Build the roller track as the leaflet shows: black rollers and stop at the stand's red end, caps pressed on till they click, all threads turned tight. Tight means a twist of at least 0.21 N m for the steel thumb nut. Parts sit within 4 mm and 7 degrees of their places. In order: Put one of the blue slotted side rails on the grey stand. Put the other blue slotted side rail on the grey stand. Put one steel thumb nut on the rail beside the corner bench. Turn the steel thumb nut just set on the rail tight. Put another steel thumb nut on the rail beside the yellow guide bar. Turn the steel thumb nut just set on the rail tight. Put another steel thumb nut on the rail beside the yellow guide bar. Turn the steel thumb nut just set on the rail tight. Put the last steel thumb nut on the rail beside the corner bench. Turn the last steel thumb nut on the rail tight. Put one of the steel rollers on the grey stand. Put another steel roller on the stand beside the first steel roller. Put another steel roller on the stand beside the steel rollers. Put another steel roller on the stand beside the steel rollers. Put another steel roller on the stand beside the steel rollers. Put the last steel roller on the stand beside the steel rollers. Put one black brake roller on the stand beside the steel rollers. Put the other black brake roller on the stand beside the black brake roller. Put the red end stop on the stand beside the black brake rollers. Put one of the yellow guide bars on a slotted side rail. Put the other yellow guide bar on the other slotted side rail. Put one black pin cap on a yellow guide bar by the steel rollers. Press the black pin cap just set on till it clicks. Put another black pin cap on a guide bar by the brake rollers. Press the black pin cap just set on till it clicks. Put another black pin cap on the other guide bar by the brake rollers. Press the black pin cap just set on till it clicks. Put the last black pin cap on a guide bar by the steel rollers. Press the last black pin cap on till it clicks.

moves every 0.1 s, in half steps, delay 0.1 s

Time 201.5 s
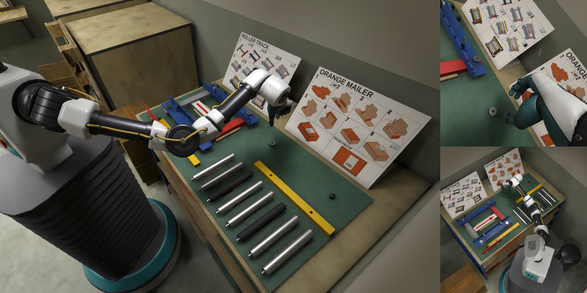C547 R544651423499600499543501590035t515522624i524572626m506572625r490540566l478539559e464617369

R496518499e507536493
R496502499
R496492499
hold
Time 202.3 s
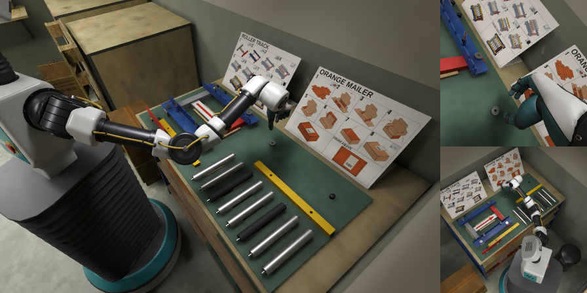C547 R544655423500600499543501590035t515522624i524572626m506572625r490540566l478539559e465624367

R499576496
R501580496502500498500
R499576496
R495568497
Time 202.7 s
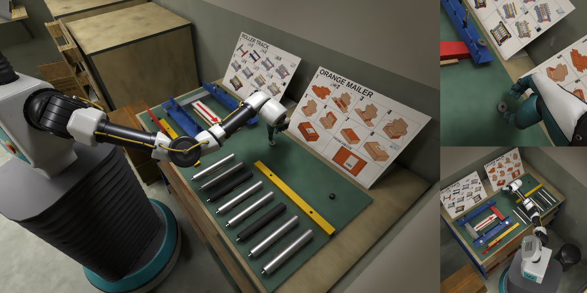C547 R545672422500600500543500590035t515522624i524572626m506572625r490540566l478539559e463629368

R493550497
R496532499t500505500i500494500m500495500
R496514499
R496504499i500494500
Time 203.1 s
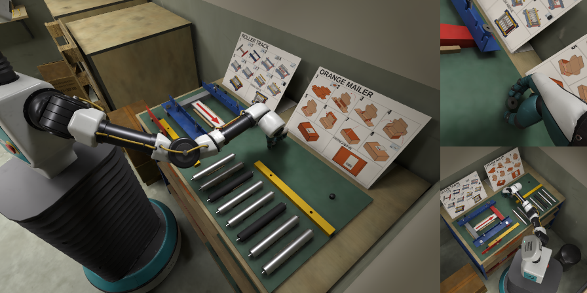C547 R545683422500600500543500590031t515524624i524569626m506570625r490540566l478539559e461632370

Rt500504500i500494500m500495500
Rt500504500i500494500m500495500
Rt500504500i500494500
Rt500503499i499498499m500500499
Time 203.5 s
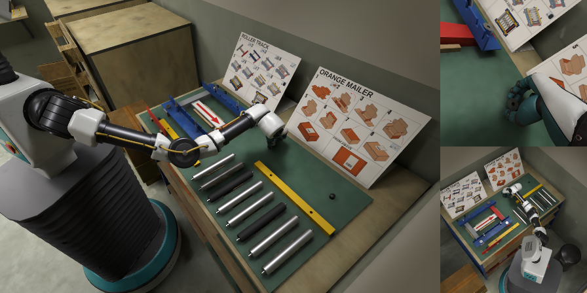C547 R544683422500600500543500590022t515527625i524563626m506565625r490540566l478539559e461633370

R496492499t500507498i499497499m500498499r500500499l501500499
R496472499t501512497i499495498m500496498r500500497l501500497
R496444499t501510497
R491418497t501508498i499495498m500497499r500500497
